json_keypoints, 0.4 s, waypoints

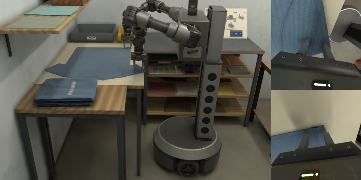R 539 -440 14, 1 0 -100, -100 -7 -1, 44. L 404 46 14, 0 0 -100, -100 -7 0, 45. Base. Camera 257 1943 803, 8 -89 -45, -100 -9 0
{"right": {"points": [538.4, -439.8, 134.1, 570.9, -437.9, 14.3, 507.2, -442.5, 14.0]}, "left": {"points": [403.5, 45.8, 134.3, 371.3, 43.6, 14.2, 436.4, 48.1, 14.4]}, "base": [0.0, 0.0, 0.000]}

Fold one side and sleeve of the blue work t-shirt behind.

{"right": {"points": [538.5, -440.9, 130.9, 569.5, -438.6, 10.8, 506.8, -443.1, 11.0]}, "left": {"points": [404.0, 45.3, 131.3, 371.4, 43.4, 11.3, 436.4, 47.9, 11.3]}}
